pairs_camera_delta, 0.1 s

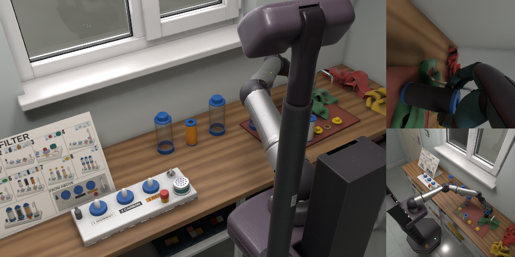R 480 -185 1783, 72 64 28, 24 -60 76, 39, tips 16 19 124, 24 73 125, 6 73 125, -10 43 56, -22 42 51. Base. Camera 1868, -4 -79 -61

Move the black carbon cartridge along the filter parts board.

position x=-28 y=-10 z=-17 rotation rx=-0.2 ry=-1.6 rz=-1.2 grip=-15 thumb thumb_x=+1 thumb_y=+15 thumb_z=-3 index index_x=-1 index_y=-7 index_z=-1 middle middle_x=+0 middle_y=-7 middle_z=-1 ring ring_x=+0 ring_y=+0 ring_z=+0 little little_x=+1 little_y=-1 little_z=+1 | base forward=+0 left=+0 turn_left=+0.0
